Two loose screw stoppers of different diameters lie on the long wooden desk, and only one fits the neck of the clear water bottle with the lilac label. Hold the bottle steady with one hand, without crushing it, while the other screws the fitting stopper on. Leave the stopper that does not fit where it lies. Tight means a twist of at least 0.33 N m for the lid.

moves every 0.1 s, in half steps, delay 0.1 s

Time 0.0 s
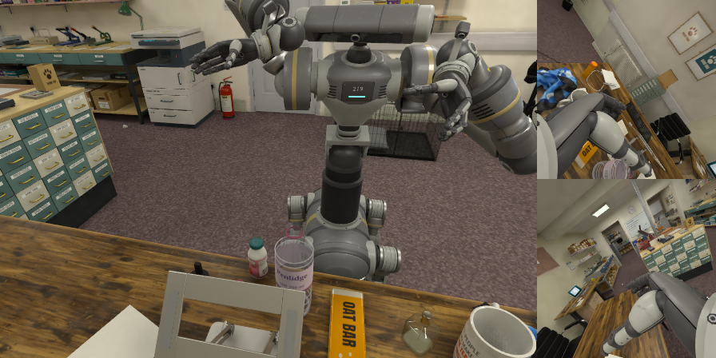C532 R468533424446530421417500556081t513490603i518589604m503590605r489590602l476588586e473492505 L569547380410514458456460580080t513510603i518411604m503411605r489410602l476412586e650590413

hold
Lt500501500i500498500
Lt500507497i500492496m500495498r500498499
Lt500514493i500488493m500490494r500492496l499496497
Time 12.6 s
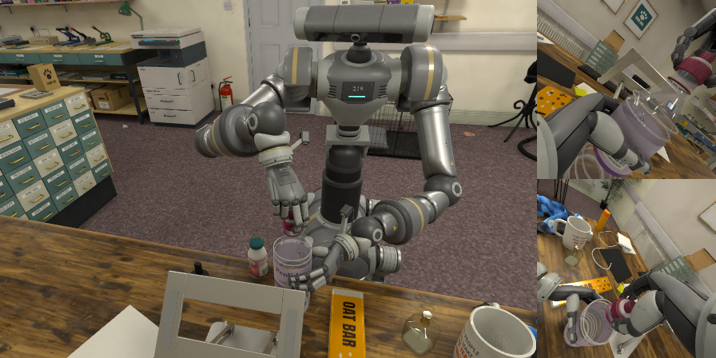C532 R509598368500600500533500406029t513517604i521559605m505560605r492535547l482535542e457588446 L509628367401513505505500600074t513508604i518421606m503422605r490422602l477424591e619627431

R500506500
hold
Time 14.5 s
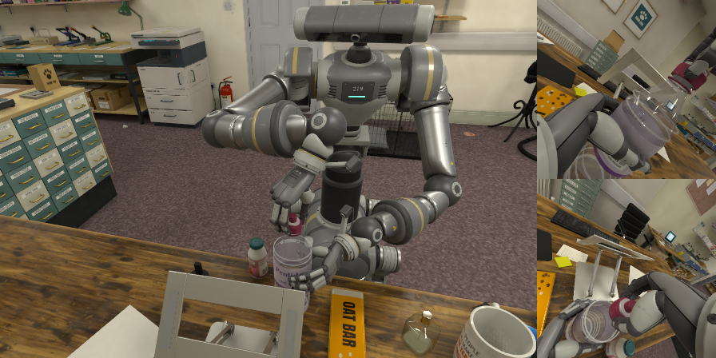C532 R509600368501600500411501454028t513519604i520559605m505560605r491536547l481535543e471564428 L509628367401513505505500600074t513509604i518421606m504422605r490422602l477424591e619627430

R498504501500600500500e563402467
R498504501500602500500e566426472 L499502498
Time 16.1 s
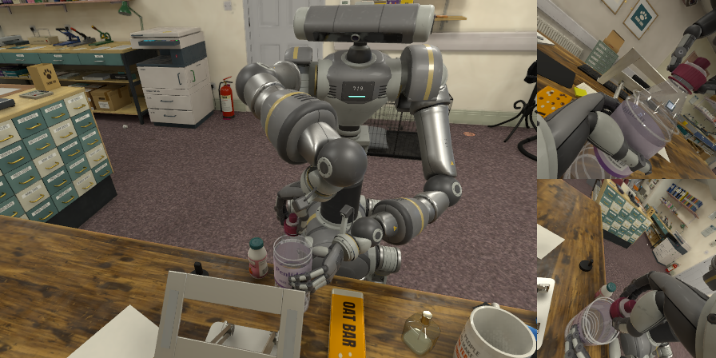C532 R509600368500600500440500580029t513518604i520559605m505560605r491536547l481535542e493543420 L509628367401513505505500600074t513509604i518422606m504422605r490422602l477424591e619627431

hold
R500502500i500501500m500501500
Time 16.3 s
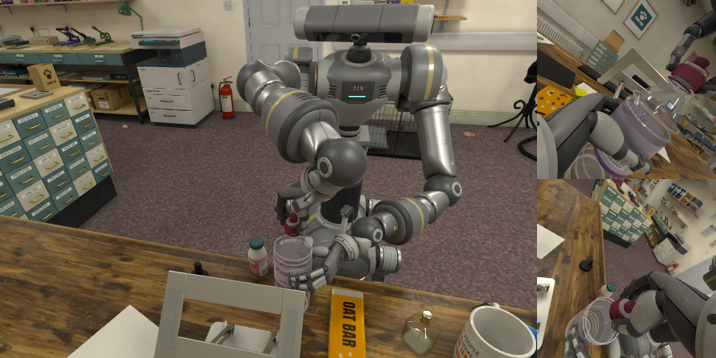C532 R509600368500600500440500580032t513516604i520560605m505561605r491536547l481535542e494543420 L509628367401513505505500600074t513509604i518422606m504422605r490422602l477424591e619627430

R500500500500498500500t500499500i500501500m500501500
R501498497500484500500t500496500i500505500m500505500
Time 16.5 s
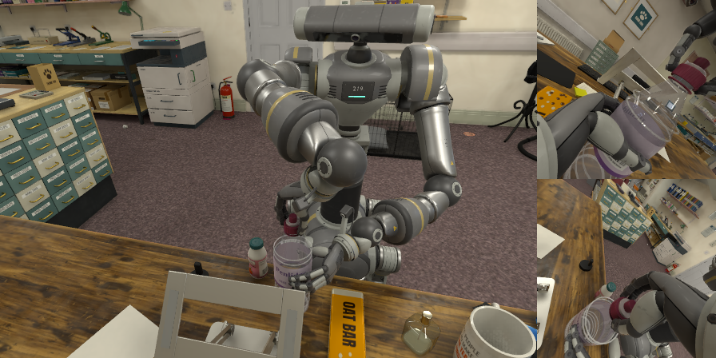C532 R509600368500600500439500580033t513516604i520561605m506561605r491536547l481535542e493543420 L509628367401513505505500600074t513509604i518422606m504422605r490422602l477424591e619627431

R501500497500464500500t499493500i500507500m500507500r500500501l500500501
R500500500500442500500t499495500m500505500r500498505l501498504e487472511
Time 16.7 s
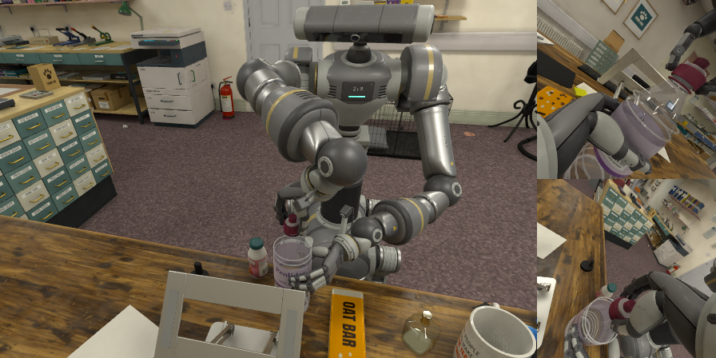C532 R509600368500600500433500574038t513514604i520563605m506564605r491536547l481535542e493541420 L509629367401513505505500600074t513509604i518422606m504422605r490422602l477424591e619627430

R498500501500426500500t500498500r500499504l501497504
R500500500500414500500r500499506l501499505
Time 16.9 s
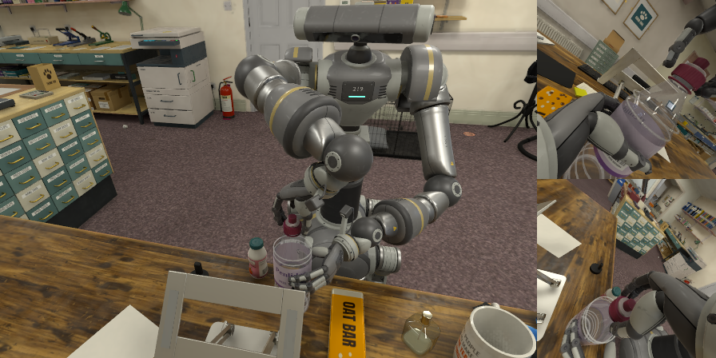C532 R509600368500600500417500556045t512510604i520567605m506568605r491535550l482534545e491538422 L509629367401513505505500600074t513509604i518422606m504422605r490422602l477424591e619627430

R500500500502408499500t500501500
R500500500502404499500r500499503
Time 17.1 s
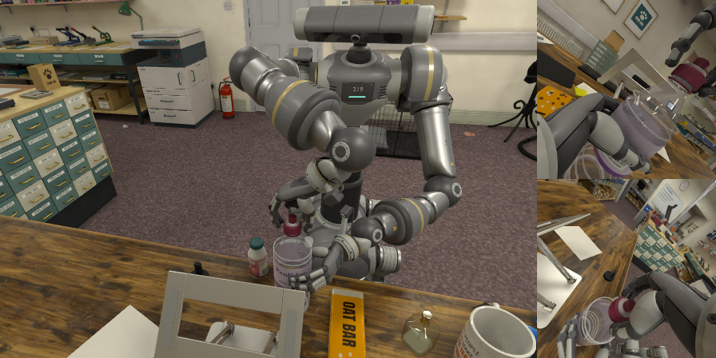C532 R509600368500600500403500525045t513510604i520568605m506568605r491534553l482533548e486534425 L509629367401513505505500600074t513509604i518422606m504422605r490422602l477424591e619627430

R500500500500404500500l500500501
R500500500500404500500r500500501l500500501
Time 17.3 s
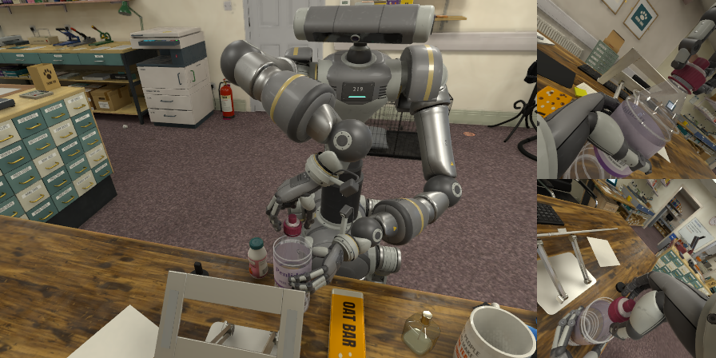C532 R509600368500600500401500488044t513511604i520568605m506568605r491534554l482533549e480532429 L509629367401514505505500600074t513509604i518422606m504422605r490422602l477424591e619627430

R500500500500406500500
R500502500499406498500
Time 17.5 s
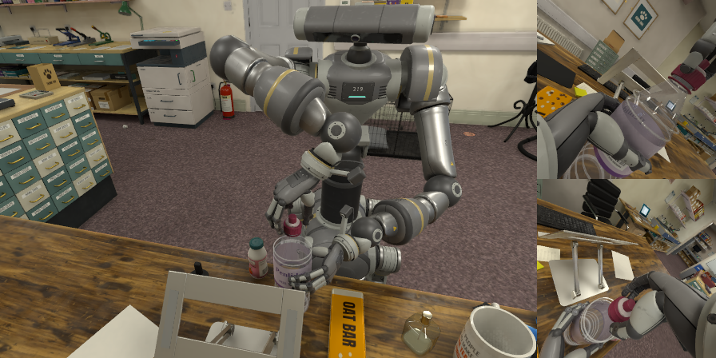C532 R509600368500600500411500454044t513511604i520568605m506568605r491534555l482533549e474531433 L509628367401514505505500600074t513509604i518422606m504422605r490422602l477424591e619627430

R500502500499404498500
R500500500500404500500
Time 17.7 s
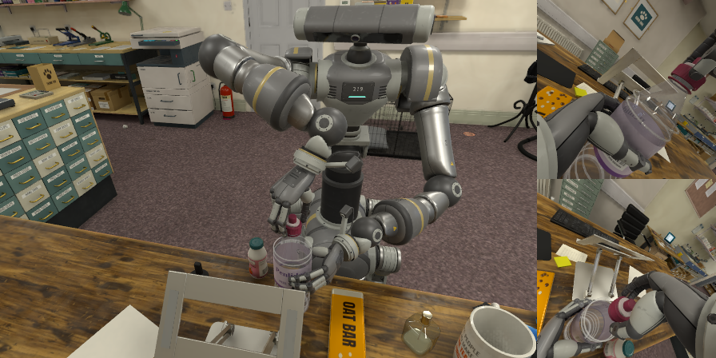C532 R509600368500600500433500425044t513511604i520568605m506568605r491534555l482533549e466532439 L509629367401513505505500600074t513509604i518422606m504422605r490422602l477424591e619627430

R500500500500406500500e442516551
R500502500500406500500
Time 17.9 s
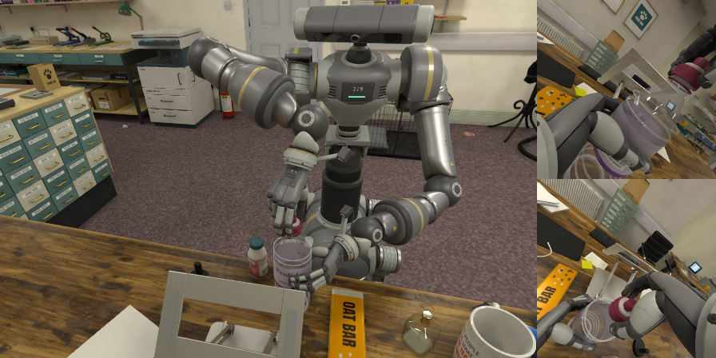C532 R509600368500600500464500407044t513511604i520568605m506568605r491534555l482533550e459534444 L509629367401514505505500600074t513509604i518422606m504422605r490422602l477424591e619627430

R498502501500410500500
R497502499500424500500
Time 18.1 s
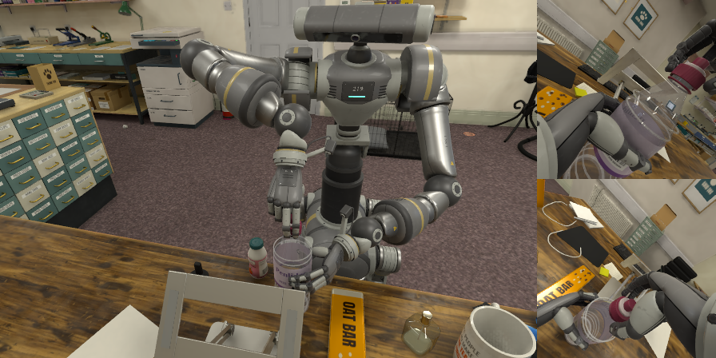C532 R509600368500600500498500400044t513511604i520568605m506568605r491534555l482533550e455537448 L509628367401514505505500600074t513509604i518422606m504422605r490422602l477424591e619627430

R499500498500442500500
R501500497500468500500
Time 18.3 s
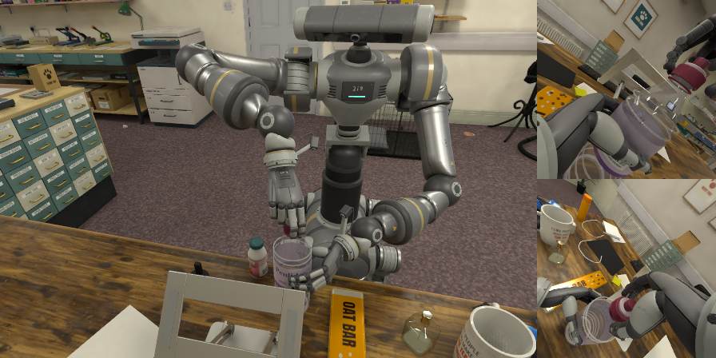C532 R509600368500600500524500403044t513511604i520568605m506568605r491534555l482533550e453539450 L509629367401514505505500600074t513509604i518422606m504422605r490422602l477424591e619627430

R499500498
hold
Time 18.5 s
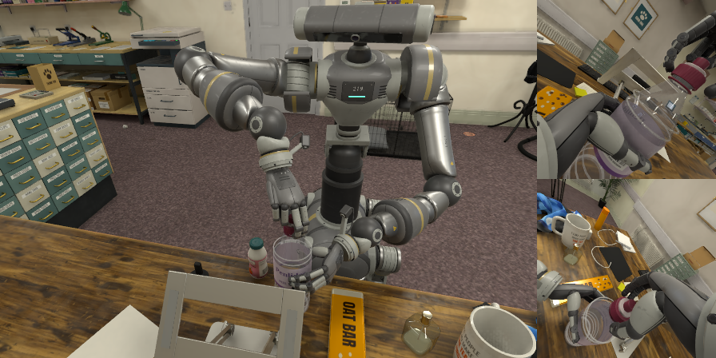C532 R509600368500600500533500406044t513511604i520568605m506568605r491534555l482533550e452539450 L509629367401514505505500600074t513509604i518422606m504422605r490422602l477424591e619627430

hold
Rt500501500i499498500m500499500
R501502497t500505500i499495500m500495500
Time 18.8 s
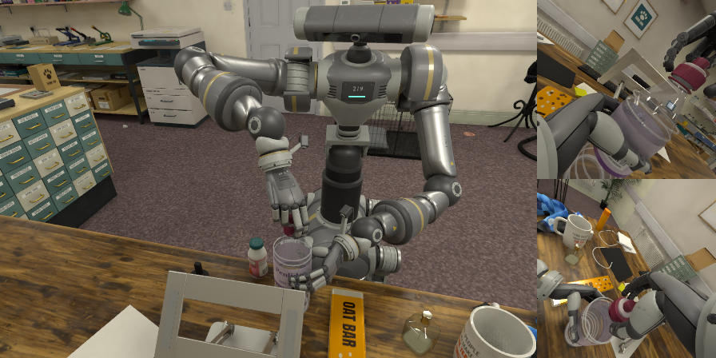C532 R509600368500600500533500406044t513511604i520567605m506568605r491534555l482533550e452539450 L509629367401514505505500600074t513509604i518422606m504422605r490422602l477424591e619627430

Ri500495500
Rt500505500i500495500m500495500
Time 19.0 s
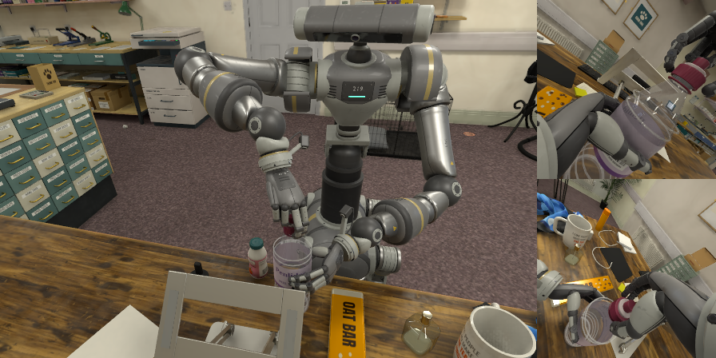C532 R509600368500600500533500406037t513514604i520564605m506564605r491534555l482533550e453539450 L509629367401514505505500600074t513509604i518422606m504422605r490422602l477424591e619627430

Rt500504500i500495500m500495500
Rt500499500i500495500m500495500
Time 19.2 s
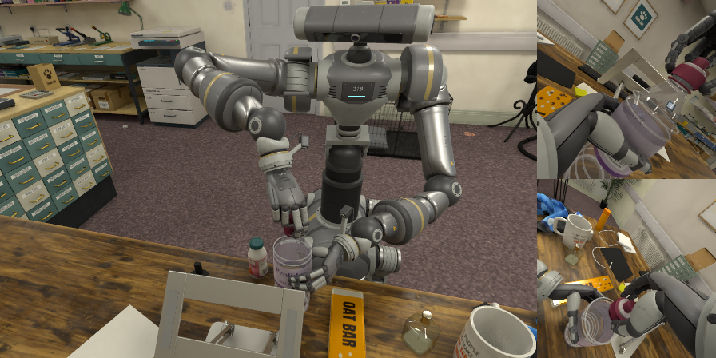C532 R509600368500600500533500406033t513516605i520561605m506561605r491534555l482533550e453539450 L509629367401514505505500600074t513509604i518422606m504422605r490422602l477424591e619627430

R499500498i500495500m500495500
R499502498500502500500t500508499i500497499m500497499 Lt498489503m499506500
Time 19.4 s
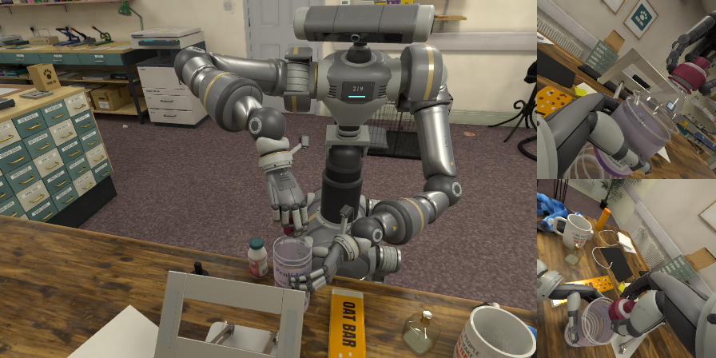C532 R509600368500600500533500406033t513514605i520559606m506559605r491534555l482533550e453539450 L509629367401514505505500600074t513509604i518422606m504422605r490422602l477424591e619627431

R500506500500512500500t502526493i499491497m499492496r500500498l501500499
R500510500500524500500t504539485i498484494m499486493l501500498e509488495
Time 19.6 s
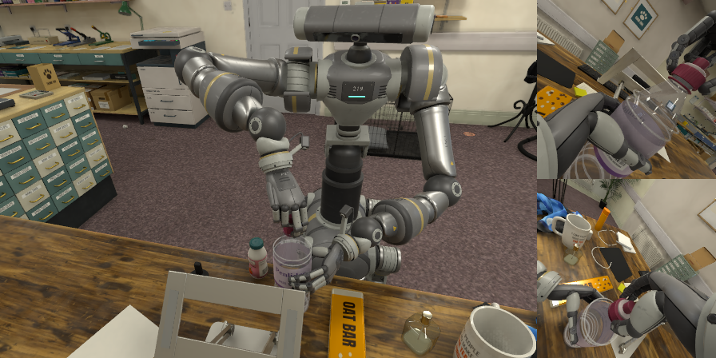C532 R509600368500600500529500404029t512517604i520559605m505559605r491534555l482533549e453539450 L509628367401514505505500600076t513510604i518421606m504421606r490421602l477424591e619627431

R500508500500544500500t505539482i497481493m499482492r500500498
R500508500501564502500t506538483i497480493m500481492r500500498l501500498
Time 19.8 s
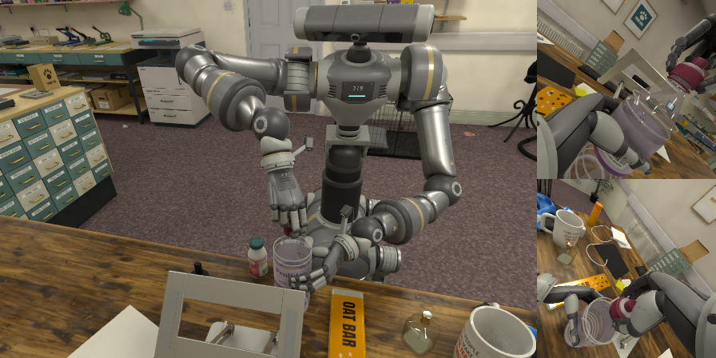C532 R509600368500600500515500401027t512519604i520558605m505559604r491534553l482533548e454537449 L509628367401514505505500600075t513508604i518421606m503421606r490421602l477424591e619627431

R499508498502582499500r500500498l500500498
R499508498502596499500r500500498e550480455
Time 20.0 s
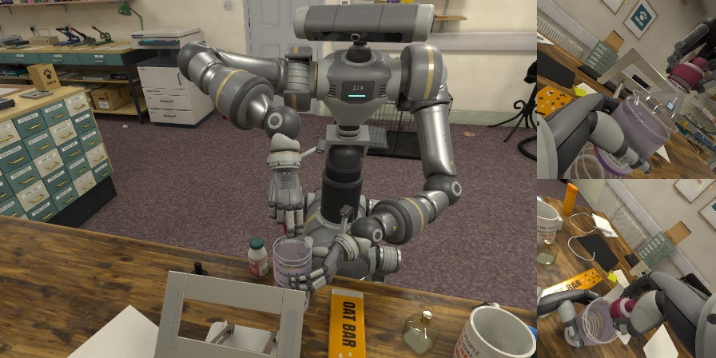C532 R509600368500600500485500401028t512519604i520558605m506559604r491534552l482533547e458535445 L509628367401513505505500600074t513508604i518421606m503421606r490421602l477424591e619627431

R500508500500604500500r500500498l500500498e563478445
R500508500501606502500e571484443
